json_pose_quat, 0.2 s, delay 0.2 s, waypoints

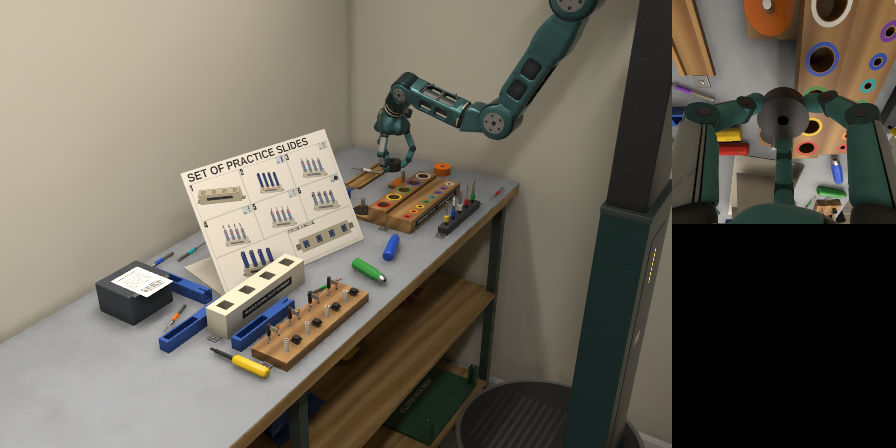R 547 -14 114, -3 2 -100, -88 48 3, 43, tips 0 -30 152, 25 15 152, -26 15 152. Base. Camera -438 1646 922, 52 -72 -46, -82 -57 -2
{"arm": {"position": [0.547, -0.014, 0.114], "rotation": [0.007, 0.511, -0.859, -0.014], "gripper": 0.043, "thumb": [0.000, -0.030, 0.152], "index": [0.025, 0.015, 0.152], "middle": [-0.026, 0.015, 0.152]}, "base": [0.000, 0.000, 0.000]}

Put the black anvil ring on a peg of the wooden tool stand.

{"arm": {"position": [0.559, 0.092, 0.094], "rotation": [0.000, 0.681, -0.732, 0.001], "gripper": 0.029, "thumb": [0.000, -0.005, 0.141], "index": [-0.003, -0.002, 0.136], "middle": [0.002, -0.003, 0.137]}}
